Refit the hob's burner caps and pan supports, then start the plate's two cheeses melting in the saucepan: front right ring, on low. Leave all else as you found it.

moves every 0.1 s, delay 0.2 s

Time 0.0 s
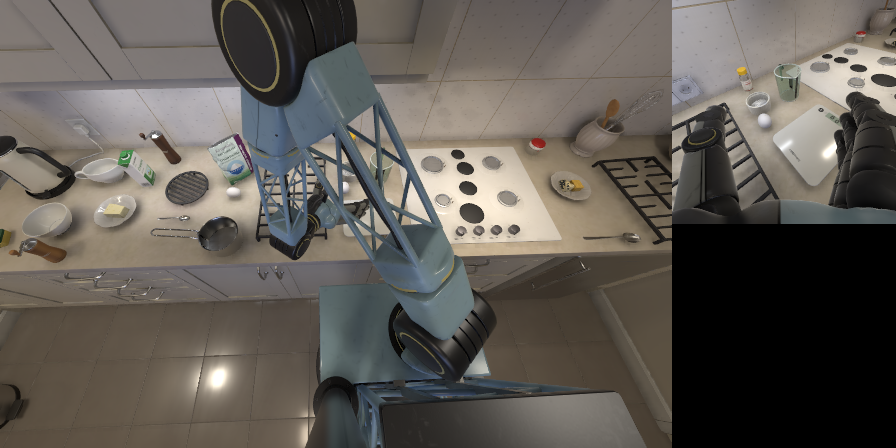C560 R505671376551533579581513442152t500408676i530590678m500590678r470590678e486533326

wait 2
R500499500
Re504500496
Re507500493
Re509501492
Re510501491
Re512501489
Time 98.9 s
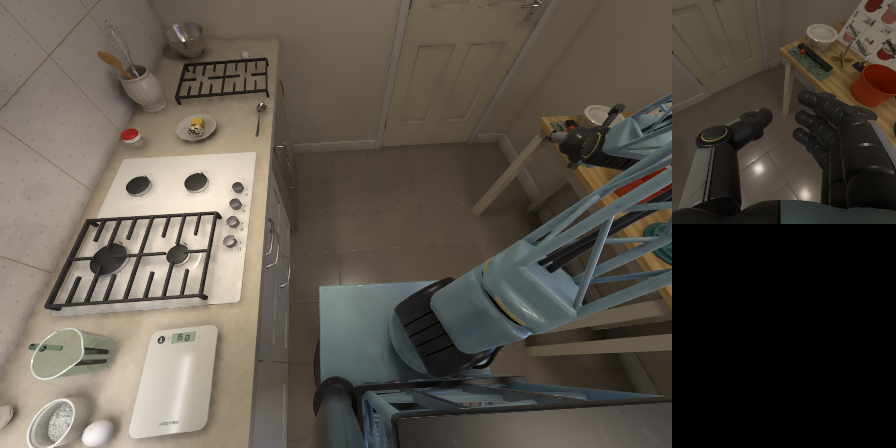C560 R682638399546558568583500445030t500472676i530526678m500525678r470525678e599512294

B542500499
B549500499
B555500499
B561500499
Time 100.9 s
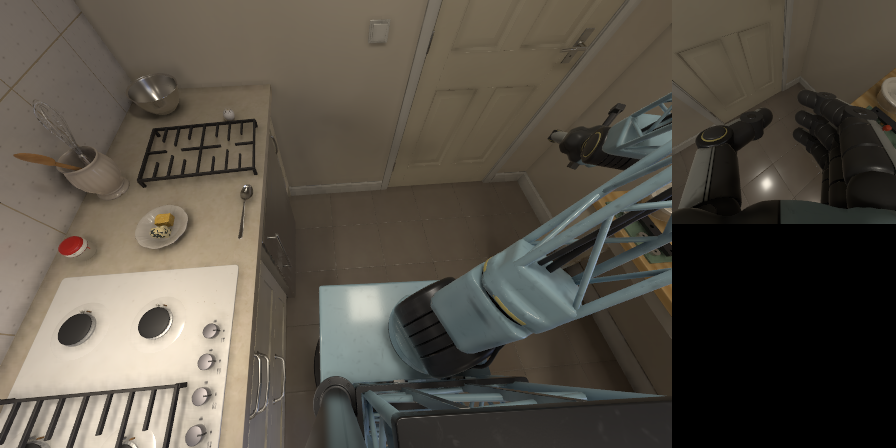C560 R683638399546558568583499444030t500472676i530526678m500525678r470525678e599512293

hold
B502500503
B500500509
B500500516
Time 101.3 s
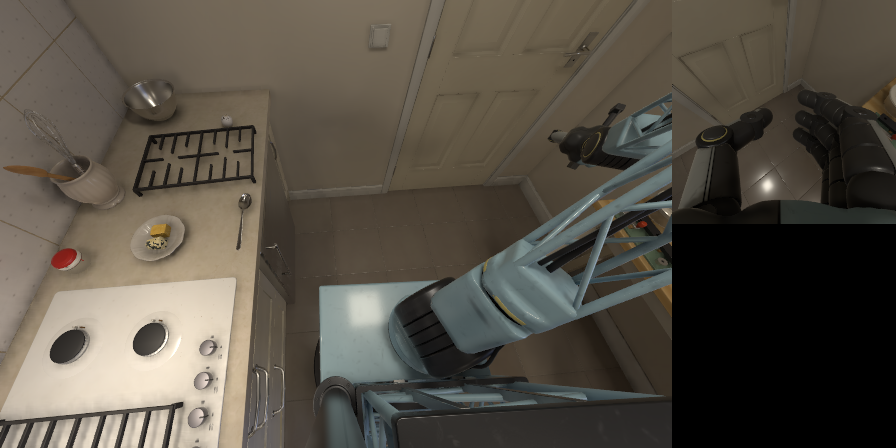C560 R683638399546558568583499444030t500472676i530526678m500525678r470525678e599512293

B500500522
B501500528
R499500501 B501500534
B501500540
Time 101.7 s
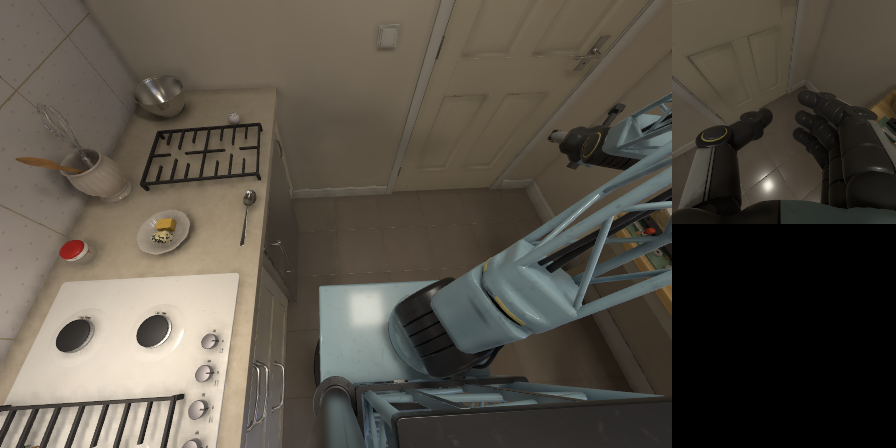C560 R683638399546558568583500445030t500472676i530526678m500525678r470525678e599512293

B502500546
B502500551
R499500501 B502500556
B502500561
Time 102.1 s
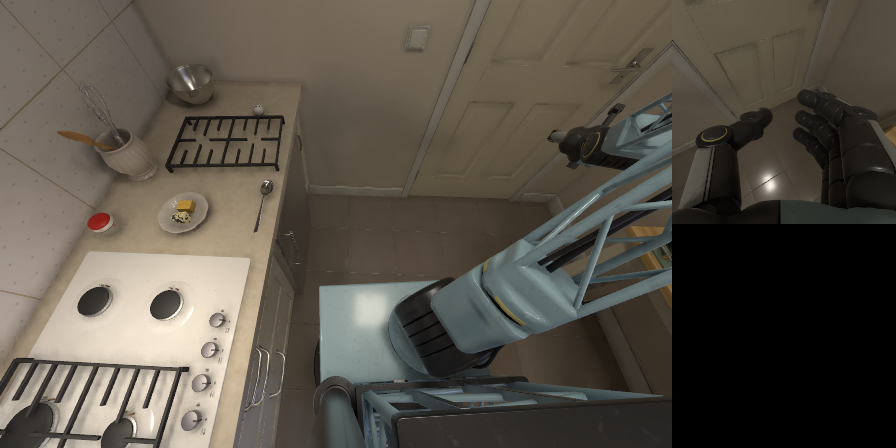C560 R682638399546558568583500444030t500472676i530526678m500525678r470525678e599512294

R499499500 B502500566
B502500570
B503500573
B503500576
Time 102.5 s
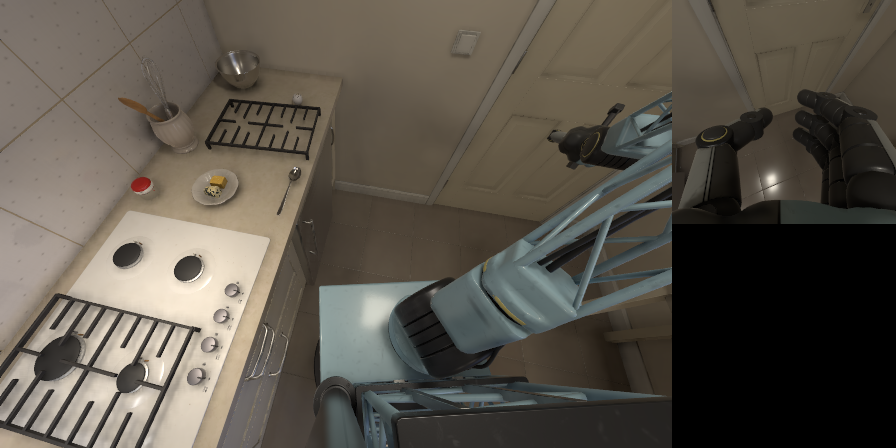C560 R682638399546558568583500444030t500472676i530526678m500525678r470525678e598512295

R499500501 B503500579
B503500582
B503500583
B503500584
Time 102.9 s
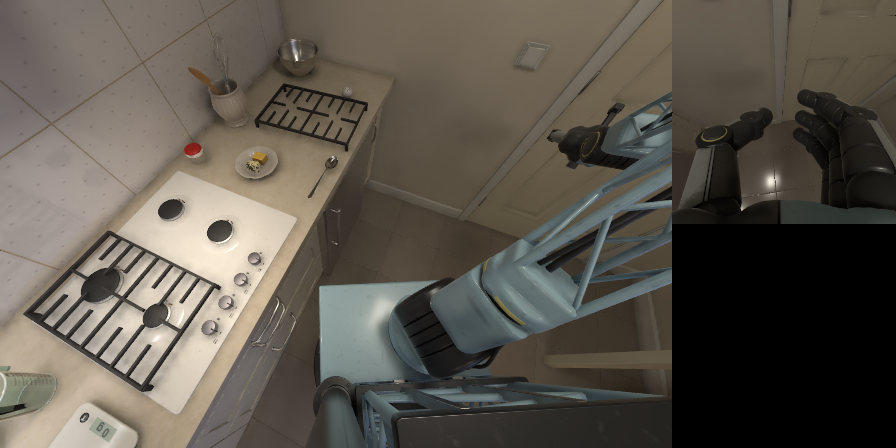C560 R682638399546558568583500444030t500472676i530526678m500525678r470525678e599512293

B503500585
B503500586
B503500586
B503500585
